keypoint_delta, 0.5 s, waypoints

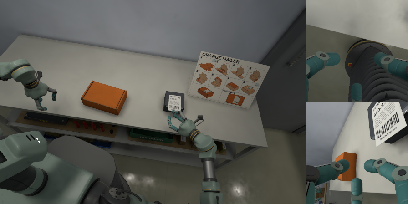R 185 818 452, -53 30 79, -2 93 -37, 26, tips 0 -22 147, 18 10 146, -18 10 146. L -479 801 489, 0 100 0, 80 0 60, 58, tips 0 37 147, 32 -18 146, -32 -18 147. Base. Camera 1754, 8 84 54, 100 -9 0

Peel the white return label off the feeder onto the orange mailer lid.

R522559526504496504503504500t500500500i500500500m500500500 L502500502498500499506501503t500500500i500500501m500500500 B500500500
